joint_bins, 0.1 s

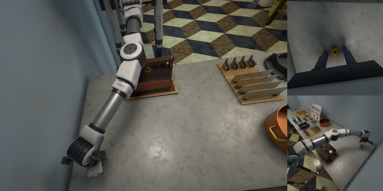R joints -10 83 99 40 82 73 40, 934 -152 14, 5 -14 -99, -93 -36 0, 48. Torso joints 665. Base. Camera 998 95 623, -56 -8 -83, 0 100 -9

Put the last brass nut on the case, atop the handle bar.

128 128 127 127 127 128 129 18 128 128 128 128
